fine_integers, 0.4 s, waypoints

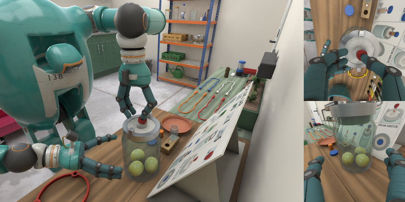R 444 -69 845, 63 75 -18, 77 -64 -1, 126, tips 0 -75 145, 12 74 147, -12 74 147. L 486 -8 973, 5 -1 -100, 100 6 5, 26, tips 0 22 144, 12 -21 146, -12 -22 147. Base. Camera 740 -313 1221, -49 74 -47, 83 56 2
44361,-6938,84534,-18796,-8714,-15552,12610,0,-7503,14520,1151,7419,14661,-1151,7368,14679,48598,-782,97313,21234,22571,410,2614,0,2179,14376,1152,-2121,14641,-1151,-2170,14672,0,0,0

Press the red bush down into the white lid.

44607,-7013,84752,-18772,-8726,-15587,12610,0,-7566,14528,1152,7409,14669,-1151,7359,14686,48080,-731,96281,21615,22808,-42,2580,0,2180,14725,1151,-2157,14637,-1152,-2111,14670,4,-3,-1
